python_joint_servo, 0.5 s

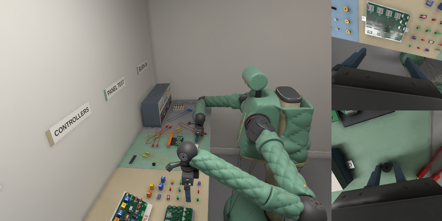R joints 69 45 -80 142 66 -99 92, 493 -104 17, 17 0 -99, 0 -100 0, 34. L joints 115 102 -91 116 -84 113 -165, 456 699 255, 0 0 -100, 0 -100 0, 110. Torso joints 573. Base. Camera 341 1438 987, 23 -89 -40, -97 -20 -10
right.servo_j([1.202, 0.794, -1.397, 2.475, 1.158, -1.724, 1.611])
right.gripper.move(0.034)
left.servo_j([2.009, 1.788, -1.593, 2.028, -1.474, 1.973, -2.880])
left.gripper.move(0.110)
torso.move(0.573)
base.move(0.000, 0.000, 0.000)

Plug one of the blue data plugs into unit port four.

right.servo_j([1.266, 0.789, -1.355, 2.488, 1.256, -1.752, 1.629])
